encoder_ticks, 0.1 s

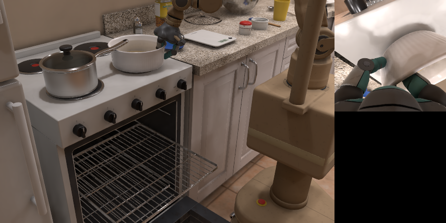R joints -42 21 125 0 70 -1, 463 387 963, 26 23 -94, 69 64 34, 3, tips 0 -19 118, 8 5 119, -6 3 118. Torso joints 26. Camera -438 1291 1414, 61 -63 -49, -72 -69 0
1573,2286,3472,2048,2842,2039,3,0,-19,118,8,5,119,-6,3,118,26

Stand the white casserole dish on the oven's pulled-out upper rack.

1601,2235,3490,2062,2798,2009,8,0,3,101,-18,-10,88,17,-10,88,27
